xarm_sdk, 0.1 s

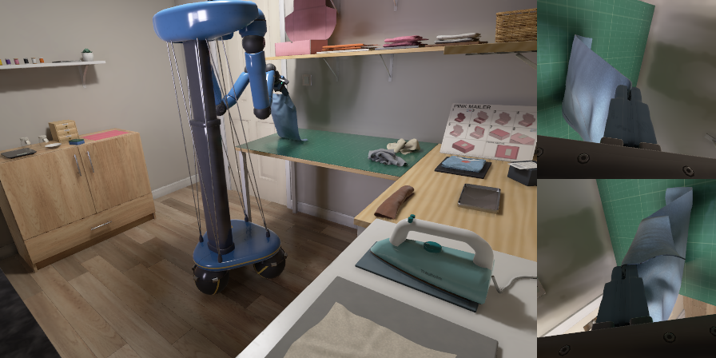R 524 -65 1146, 69 0 -72, -72 -1 -69, 2. L 525 104 1146, 69 0 -72, 72 0 69, 2. Base. Camera -1194 -1401 1380, 70 62 -36, 65 -76 -6
right.set_servo_cartesian([524.5, -64.8, 1145.9, -136.2, -0.2, -89.7])
right.set_gripper_position(17)
left.set_servo_cartesian([524.9, 104.0, 1145.9, 136.3, 0.0, 90.1])
left.set_gripper_position(17)
base.move(0.0, 0.0, 0.0)

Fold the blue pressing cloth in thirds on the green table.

right.set_servo_cartesian([540.2, -64.5, 1185.0, -127.5, -0.2, -89.7])
right.set_gripper_position(1)
left.set_servo_cartesian([540.6, 103.8, 1184.8, 127.2, 0.0, 90.0])
left.set_gripper_position(14)
base.move(0.1, 0.0, 0.0)
